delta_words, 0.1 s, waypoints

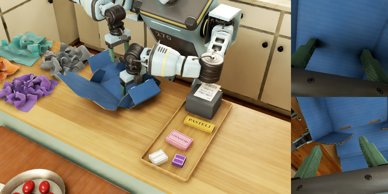R -130 887 1332, 4 100 -5, -78 0 -63, 70. L -72 971 1182, -8 99 10, 78 0 63, 84. Base. Camera 987, -1 65 76, 100 1 0

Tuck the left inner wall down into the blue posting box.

R right 5 down 20 away 3 ccw 1 close 6 L down 10 near 1 tipaway 0 open 1 B500499500
